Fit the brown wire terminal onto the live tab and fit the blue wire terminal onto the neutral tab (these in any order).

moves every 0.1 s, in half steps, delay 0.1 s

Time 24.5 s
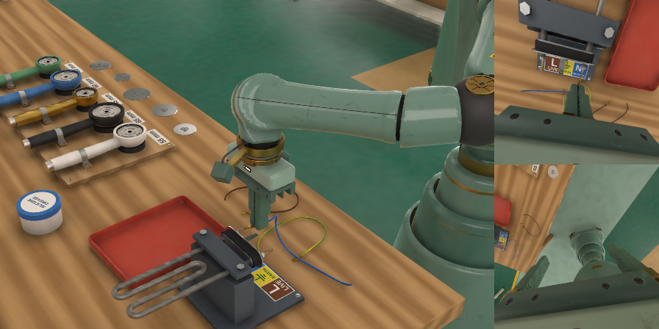C533 R531593574499600500520500598110e564545639 L505667463501600500441501580002e575605445

L502500503500500500500
hold
hold
L504500502
L505500504
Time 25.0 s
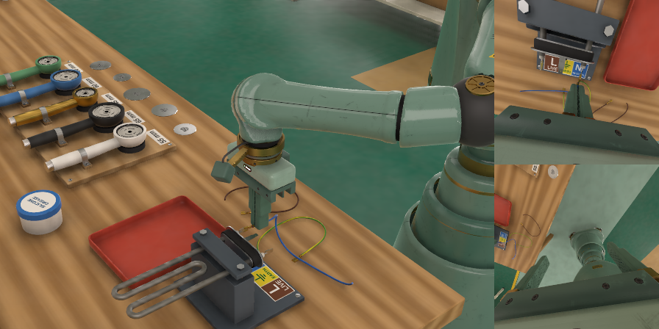C533 R531593574499600500520500598110e565545639 L506667463501600499441501581002e575605445

L505500504
L504500502
hold
hold
L504500502502500499512
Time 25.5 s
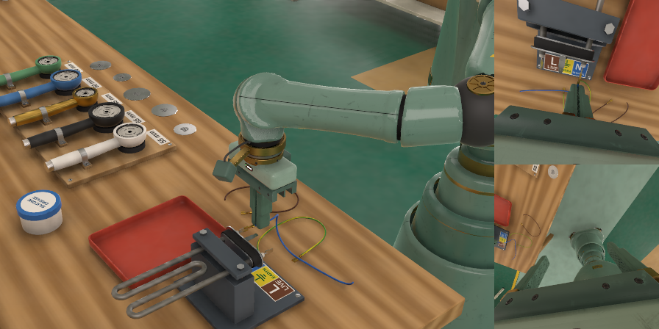C533 R531593574499600500520500598110e565545639 L506667463501600499441501581002e575604445

hold
hold
hold
hold
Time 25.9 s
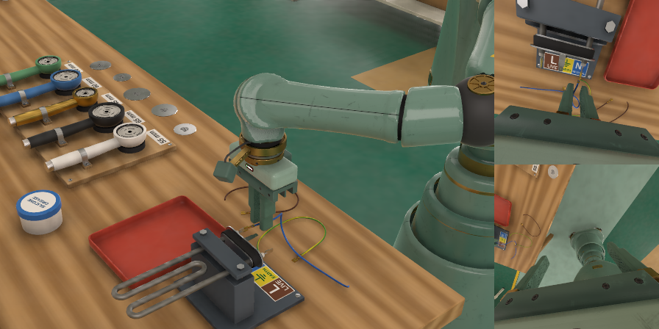C533 R531593575499600500520500598110e565545639 L506667464501600500441501581014e575604445

hold
hold
hold
hold
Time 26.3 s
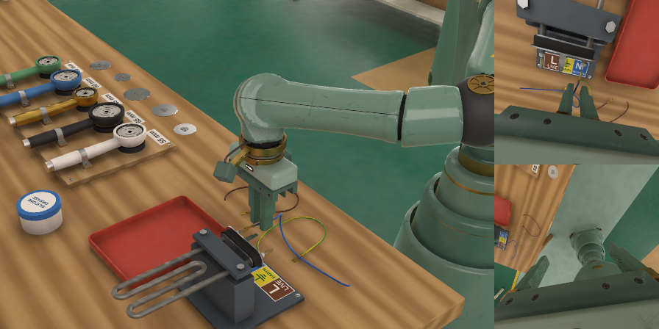C533 R531593574499600500520500598110e565545639 L506667463501600500441501581014e575604445

L501490502
L501478506
L501466521500506500500
L499458540500514500527
L498464569500532500500
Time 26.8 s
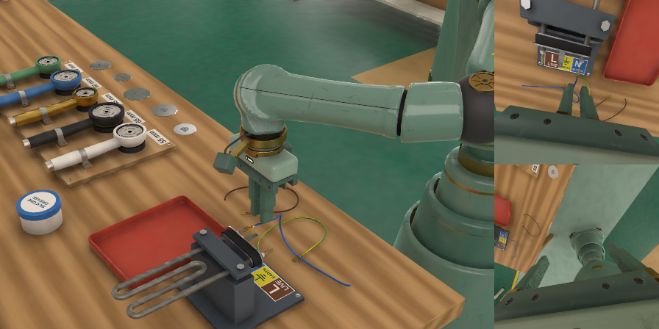C533 R531593574499600500520500598110e565545639 L506663465501600500442501581014e575603445

L495478592501548502500
L493506600501558502500
L492534598500558500500
L493562584500548500500
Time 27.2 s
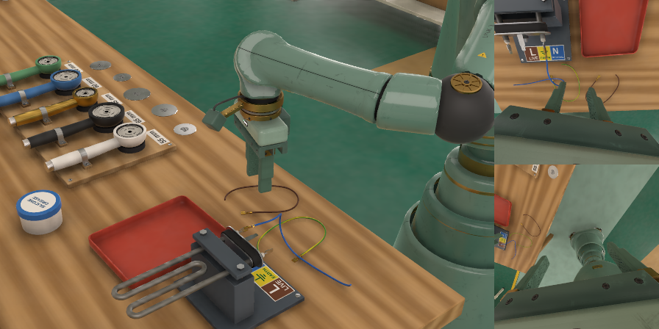C533 R531593575499600500520500598110e565545639 L505659483501600500470500595041e569606449

L495578564501536502500
L496580540501522502500
L499572522
L501554509
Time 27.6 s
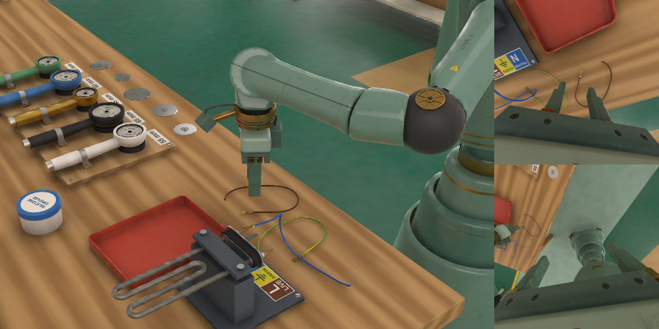C533 R531593575499600500520500598110e565545639 L504674497501600500498500600041e563615456

L502536503
L501516502
hold
hold
